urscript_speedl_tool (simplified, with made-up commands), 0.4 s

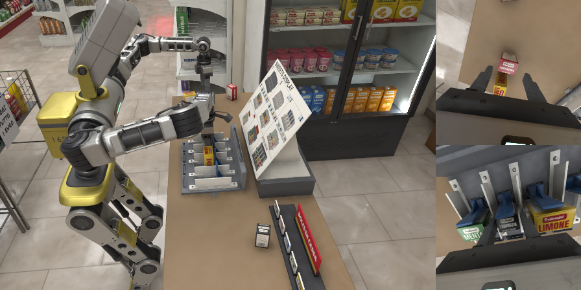R -48 766 1002, 1 100 1, 9 1 -100, 48. L -69 724 1427, 0 100 0, 33 0 -94, 66. Base. Camera 844, -1 61 79, 100 1 0

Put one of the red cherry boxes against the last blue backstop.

right: speedl(in_tool([0.004, 0.002, -0.122, -0.01, -0.01, -0.02]), a=5)
right: rq_move(143)
left: speedl(in_tool([0.000, -0.002, 0.098, 0.00, 0.00, 0.20]), a=5)
left: rq_move(103)
set_base([0.000, 0.000, 0.000])
